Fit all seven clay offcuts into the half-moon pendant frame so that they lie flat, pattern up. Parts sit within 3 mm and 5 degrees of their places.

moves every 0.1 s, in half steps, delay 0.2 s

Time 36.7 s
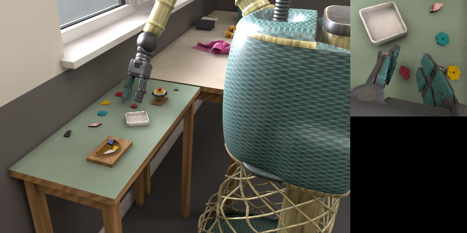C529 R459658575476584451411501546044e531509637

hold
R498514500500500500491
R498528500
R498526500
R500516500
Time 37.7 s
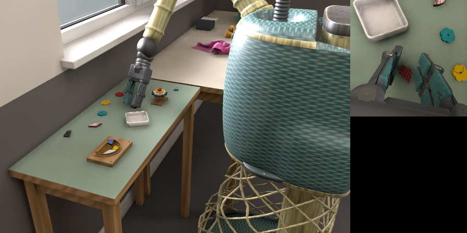C529 R459664575476584451411501546035e527513640

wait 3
R500500500500500500496
hold
hold
R500492498
R500480496
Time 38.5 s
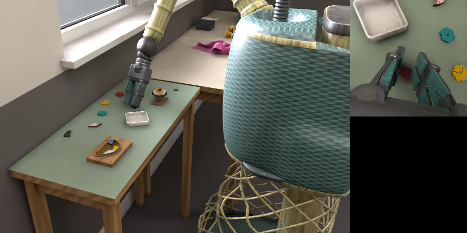C529 R459663575476584451411501546026e528513640

R498464486498504502500
R494454472496512502500
R490456448492522504500
R484464424490532508500
R482478414488536510500
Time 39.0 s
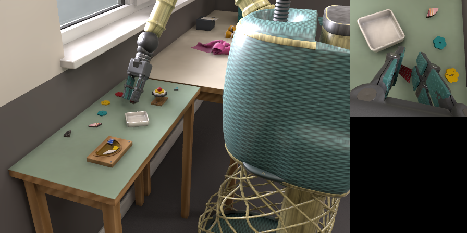C529 R458655570472583451414501551026e532509637

R482488414488536510500
R482492414490538510500e446602568
R482492410492538508500
R482492406494538508500
R482494404496538506500
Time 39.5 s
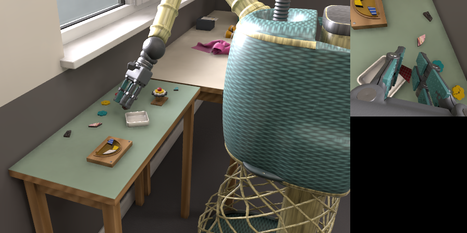C529 R454651547450576458437501577026e525524650

R480494404498540502500
R480494402500540500500e418496376
R480494402502538496500
R480494404502538494500
R480494408502536490500
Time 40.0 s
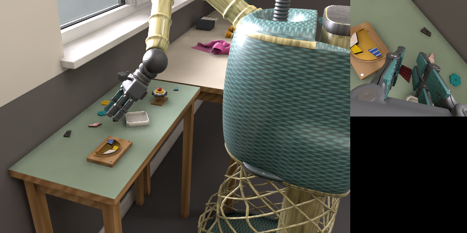C529 R448649521437575479469500595026e502533631

R480498410502536488500
R480506410500536488500
R482518416498534488500
R484528436498526490500
R490532458500516492500
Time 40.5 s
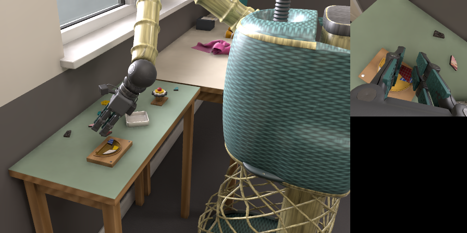C529 R443649496442581502504500600026e489531595

R496526478498508496500
R498516492
R500506500500500500500
hold
R500500500
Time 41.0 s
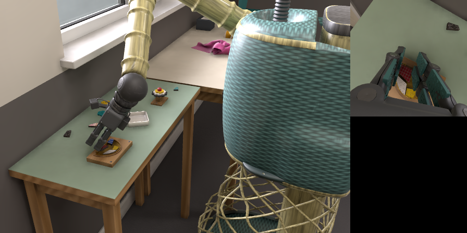C529 R441656487447584508515500599026e483538581

hold
hold
R502504498
R504510496
R502510498
R500506500
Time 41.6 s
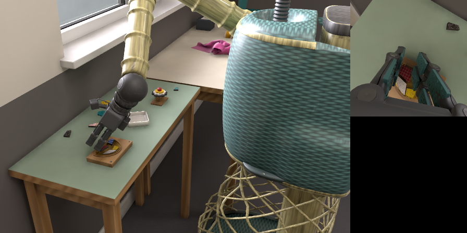C529 R441656487447584508515500599026e483538581

R500504500
R502504498
R502504498
R500506500
R498504500500502500500
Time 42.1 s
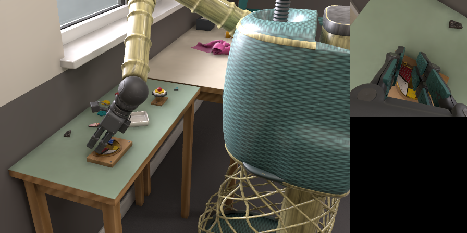C529 R441658487447584508515500599026e483539580

R496502498
R498502498500502500500
R500502498500502500510
R500500500500502500505
hold
